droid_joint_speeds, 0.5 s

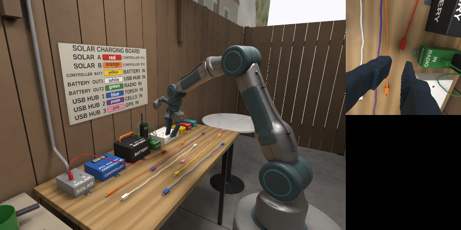R joints 9 24 95 2 47 79, 634 -91 119, 25 -2 -97, 97 3 25, 21. Torso joints 26. Base. Camera -72 662 513, 64 -72 -27, -74 -67 0

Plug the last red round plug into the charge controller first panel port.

[-0.04, 0.10, 0.01, -0.01, -0.10, 0.05, 0.76, 0.000, 0.000, 0.000, 0.000]
